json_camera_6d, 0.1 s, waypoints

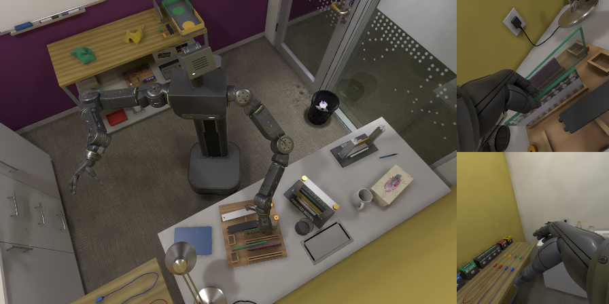R -561 143 1048, 26 96 12, -86 29 -41, 81, tips 13 -10 103, 18 89 104, 3 90 105, -11 90 102, -24 88 86. L 174 402 1390, 2 43 90, -18 -89 43, 1, tips 13 -33 104, 19 -46 105, 5 -46 105, -8 -34 49, -18 -34 44. Base. Camera 2291, -2 -43 -90
{"right": {"position": [-0.561, 0.143, 1.048], "rotation": [0.431, -0.005, -0.903, -0.864, 0.288, -0.414], "gripper": 0.081, "thumb": [0.013, -0.010, 0.103], "index": [0.018, 0.089, 0.104], "middle": [0.003, 0.090, 0.105], "ring": [-0.011, 0.090, 0.102], "little": [-0.024, 0.088, 0.086]}, "left": {"position": [0.174, 0.402, 1.390], "rotation": [-0.983, 0.171, -0.062, -0.181, -0.886, 0.427], "gripper": 0.001, "thumb": [0.013, -0.033, 0.104], "index": [0.019, -0.046, 0.105], "middle": [0.005, -0.046, 0.105], "ring": [-0.008, -0.034, 0.049], "little": [-0.018, -0.034, 0.044]}, "base": [0.000, 0.000, 0.000]}

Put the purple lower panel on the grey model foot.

{"right": {"position": [-0.561, 0.142, 1.048], "rotation": [0.432, -0.006, -0.902, -0.862, 0.291, -0.415], "gripper": 0.081, "thumb": [0.013, -0.010, 0.103], "index": [0.018, 0.089, 0.104], "middle": [0.003, 0.090, 0.105], "ring": [-0.011, 0.090, 0.102], "little": [-0.024, 0.088, 0.086]}, "left": {"position": [0.175, 0.399, 1.364], "rotation": [-0.983, 0.172, -0.062, -0.182, -0.886, 0.427], "gripper": 0.000, "thumb": [0.015, -0.051, 0.097], "index": [0.018, -0.037, 0.102], "middle": [0.004, -0.038, 0.101], "ring": [-0.008, -0.035, 0.048], "little": [-0.018, -0.035, 0.043]}, "base": [0.000, 0.000, 0.000]}
